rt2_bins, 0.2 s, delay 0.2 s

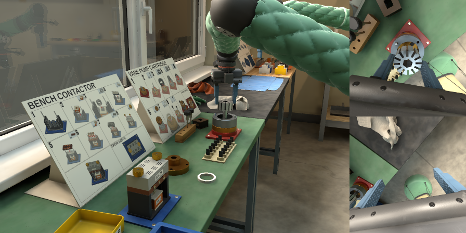R 756 -249 280, 0 1 -100, -32 -95 0, 110. L 737 143 142, 0 0 -100, -68 -74 0, 58. Camera 51 1209 474, 63 -71 -30, -75 -66 -1

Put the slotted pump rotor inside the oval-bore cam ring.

0 128 128 128 128 128 128 0 128 128 125 128 128 128 142
